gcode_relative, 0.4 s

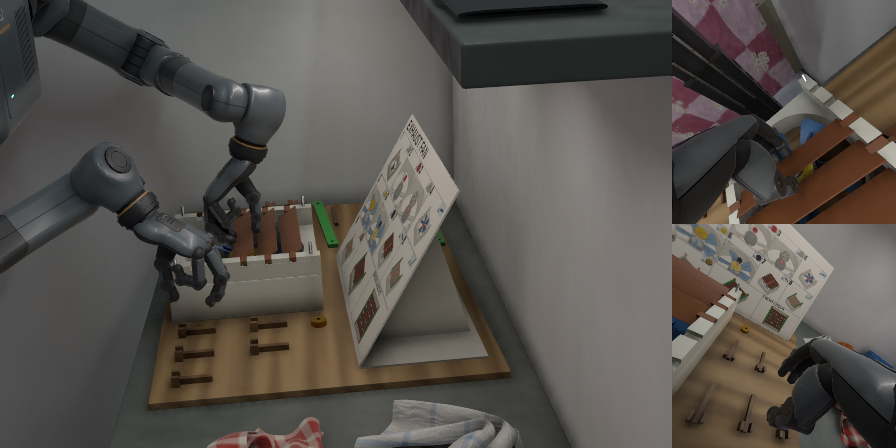R 355 -124 122, 1 -1 -100, 96 -28 1, 45, tips 17 16 123, 26 77 125, 6 77 124, -13 41 66. L 426 131 120, 27 -2 -96, 96 0 27, 28, tips 17 -24 124, 25 -68 125, 6 -70 125, -14 -43 56. Base. Camera 496 -1497 741, 5 93 -36, 100 -8 -5

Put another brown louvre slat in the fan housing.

T1 G91 G1 X0.0 Y0.0 Z0.0 A0.0 B0.0 C0.0 S44.8
T2 G91 G1 X0.0 Y0.0 Z0.0 A0.0 B0.0 C0.0 S34.5
T2 M100 (thumb) -0.4 5.0 0.2
T2 M100 (index) 0.0 -4.8 0.1
T2 M100 (middle) 0.0 -6.4 0.6
